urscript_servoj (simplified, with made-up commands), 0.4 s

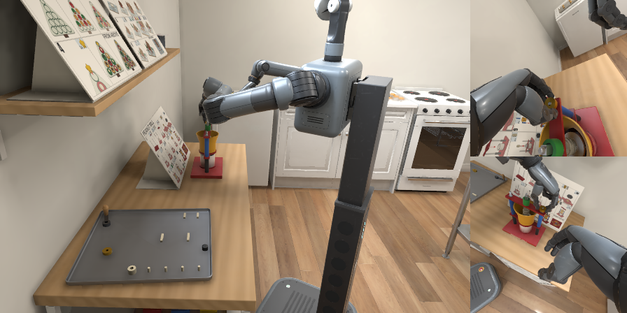R joints 24 72 -20 116 88 -73 13, 514 -255 273, -32 13 -94, 83 51 -21, 40, tips 17 18 124, 26 75 125, 6 75 124, -15 75 121. L joints 65 29 -67 88 50 -57 35, 635 -75 229, 0 0 -100, -78 63 0, 21, tips 17 -26 123, 25 -64 125, 6 -63 124, -13 -40 61. Torso joints 840. Base. Camera -257 1271 739, 44 -81 -40, -87 -49 3
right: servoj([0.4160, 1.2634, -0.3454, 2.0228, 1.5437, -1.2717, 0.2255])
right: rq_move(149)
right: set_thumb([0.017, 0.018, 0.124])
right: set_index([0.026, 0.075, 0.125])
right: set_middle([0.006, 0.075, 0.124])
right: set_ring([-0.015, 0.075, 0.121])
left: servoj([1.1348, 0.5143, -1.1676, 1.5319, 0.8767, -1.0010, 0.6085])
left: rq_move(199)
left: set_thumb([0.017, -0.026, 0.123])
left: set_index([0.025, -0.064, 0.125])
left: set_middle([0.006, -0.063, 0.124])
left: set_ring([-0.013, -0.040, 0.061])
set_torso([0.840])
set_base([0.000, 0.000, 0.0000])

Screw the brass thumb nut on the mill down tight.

right: servoj([0.4168, 1.2637, -0.3459, 2.0237, 1.5430, -1.2723, 0.2266])
right: set_middle([0.006, 0.074, 0.124])
right: set_ring([-0.015, 0.076, 0.121])
left: servoj([1.2198, 0.4507, -1.0639, 1.2402, 1.5736, -1.0371, -0.5427])
left: rq_move(239)
left: set_thumb([0.019, -0.044, 0.118])
left: set_index([0.024, -0.052, 0.121])
left: set_middle([0.006, -0.055, 0.121])
left: set_ring([-0.013, -0.041, 0.058])
set_base([0.000, 0.000, -0.0004])
